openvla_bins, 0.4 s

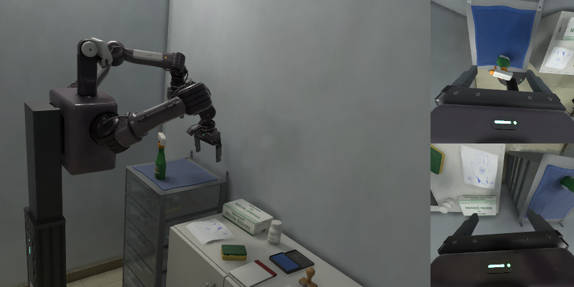R -31 45 1757, 3 85 52, -73 -34 60, 110. L -197 -152 2035, -9 95 31, 58 30 -75, 110. Camera 916, 9 -95 -31

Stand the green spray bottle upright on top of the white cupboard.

72 135 176 164 110 101 255 128 128 128 128 128 128 255
